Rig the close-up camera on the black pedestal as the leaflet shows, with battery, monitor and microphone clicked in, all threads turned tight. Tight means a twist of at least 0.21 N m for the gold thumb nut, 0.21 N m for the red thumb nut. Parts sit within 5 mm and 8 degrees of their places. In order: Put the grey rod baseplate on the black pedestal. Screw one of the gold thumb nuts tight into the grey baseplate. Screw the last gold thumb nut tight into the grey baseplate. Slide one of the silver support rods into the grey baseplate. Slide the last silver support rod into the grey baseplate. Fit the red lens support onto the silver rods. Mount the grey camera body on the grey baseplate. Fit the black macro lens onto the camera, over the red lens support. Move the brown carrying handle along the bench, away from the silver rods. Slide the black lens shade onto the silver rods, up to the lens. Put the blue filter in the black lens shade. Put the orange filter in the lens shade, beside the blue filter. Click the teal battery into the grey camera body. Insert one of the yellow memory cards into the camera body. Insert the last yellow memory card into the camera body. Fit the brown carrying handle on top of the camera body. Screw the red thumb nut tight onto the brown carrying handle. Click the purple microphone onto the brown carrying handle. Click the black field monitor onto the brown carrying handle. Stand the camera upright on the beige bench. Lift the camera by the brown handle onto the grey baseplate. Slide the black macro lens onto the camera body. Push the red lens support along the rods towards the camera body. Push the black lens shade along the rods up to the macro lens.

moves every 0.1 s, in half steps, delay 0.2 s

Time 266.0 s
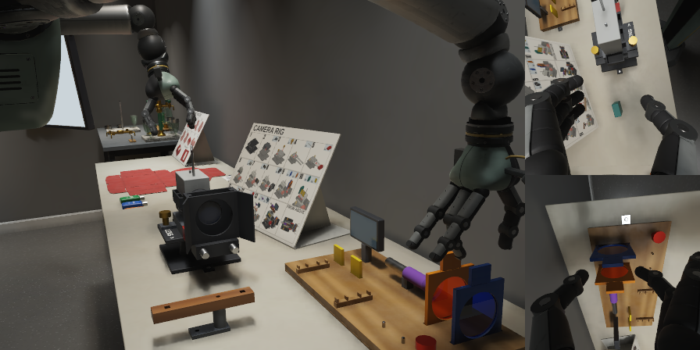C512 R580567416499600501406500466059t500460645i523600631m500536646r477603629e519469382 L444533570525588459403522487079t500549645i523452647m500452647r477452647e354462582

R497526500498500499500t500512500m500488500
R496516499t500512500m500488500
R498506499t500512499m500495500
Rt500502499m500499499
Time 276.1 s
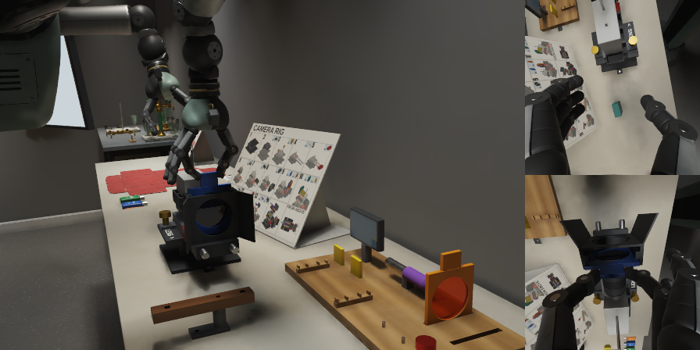C512 R475550487497600500406497465028t500476644i523577645m500522646r477578645e508442430 L444533570525588459403522487079t500549645i523452647m500452647r477452647e354462582

hold
R500500497t500531485m500452468
Rt500511496m500480493
Rt500499500m500500501
R500498497500502500500
Rm500501500
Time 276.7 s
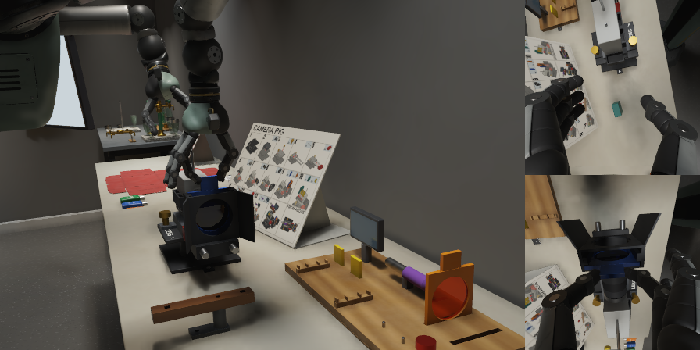C512 R475551487497600500406497465031t500474644i523577645m500523646r477578645e508442430 L444533570525588459403522487079t500549645i523452647m500452647r477452647e354462582

Rt500500499
R500496497t500498500m500501499
R498492496t500493500i500508496m500506499r500508496
R498486496t500488500i500514493m500511499r500514492
R501480496t500487501i500514492m500513500r500514492
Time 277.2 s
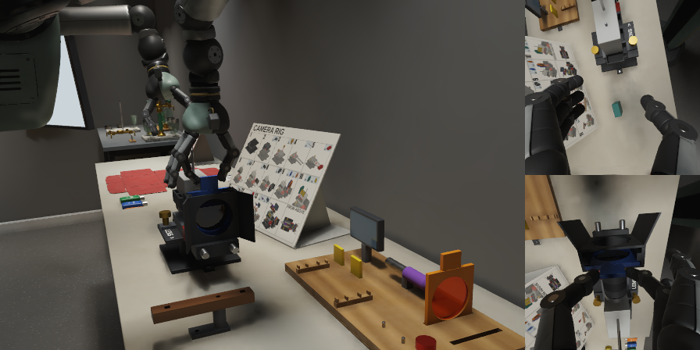C512 R475550487497600500406497466036t500473644i523578645m500526647r477578645e508442429 L444533570525588459403522487079t500549645i523452647m500452647r477452647e354462582

R511478491t500487501i500516490m500512501r500513491e496480489
R523480483t500488501i500512491m500511501r500512491e500480479
R545486470t500492500i500509493r500510492e510490461
R568494459
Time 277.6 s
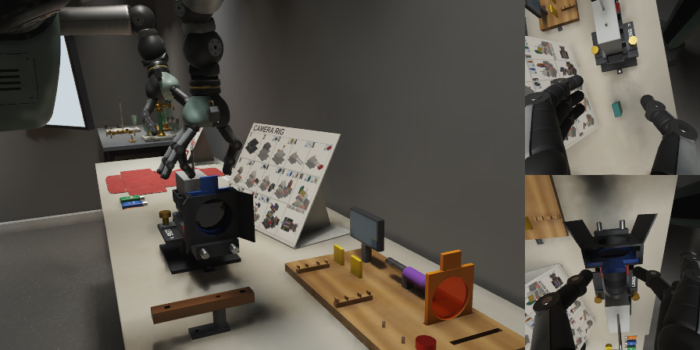C512 R477546486497600500406497466062t500460645i523596635m500539647r477594636e508438426 L444533570525588459403522487079t500549645i523452647m500452647r477452647e354462582

R593502445i500504496
R609512433500500497500
R617516427i500504496
R617516430i500502498e512510428
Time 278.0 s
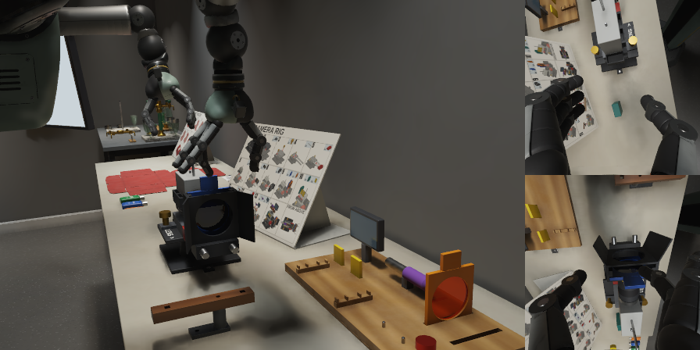C512 R493546476497600500406497466074t500454645i523599632m500545647r477602630e513439410 L444533570525588459403522487079t500549645i523452647m500452647r477452647e354462582

R619516431e511518433
R621518428e514536435
R620518427e514548438
R620518427i500502498e510540453
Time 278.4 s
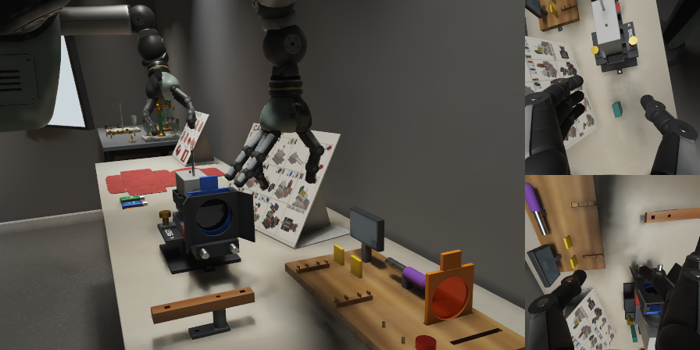C512 R520550461498600500406498465074t500453645i523598633m500545647r477602630e516444393 L444533570525588459403522487079t500549645i523452647m500452647r477452647e354462582

R620518427500500497500e506534468
R617516430e506534481
R616518431i500503498e507534495
R610516434500500497500e508532509
